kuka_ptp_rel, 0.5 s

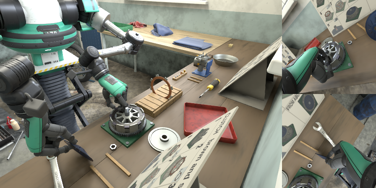R joints 76 49 -73 90 81 -84 132, 524 -136 90, 8 66 -74, -1 -74 -67, 0, tips 16 41 123, 17 54 124, 7 45 63, -10 43 56, -22 42 51. L joints 65 28 -79 111 18 -95 85, 467 73 49, 11 1 -99, -98 -19 -11, 6, tips 17 -32 106, 18 -62 108, 7 -45 63, -10 -42 56, -22 -41 51. Torso joints 232. Base. Camera 858 -232 436, -56 63 -54, 75 67 0

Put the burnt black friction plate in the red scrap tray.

R: PTP_REL {A1 0.00, A2 0.04, A3 0.00, A4 0.11, A5 -0.01, A6 0.00, A7 0.06}
L: PTP_REL {A1 0.92, A2 -0.16, A3 0.95, A4 0.75, A5 1.06, A6 -1.33, A7 -0.66}
L: GRIP(0.0)
L: SET_thumb({thumb_x 0.7, thumb_y -1.5, thumb_z -0.1})
L: SET_index({index_x 1.0, index_y 1.0, index_z -0.7})
L: SET_ring({ring_x 0.4, ring_y -1.7, ring_z -0.7})
L: SET_little({little_x -0.8, little_y -2.1, little_z -0.8})
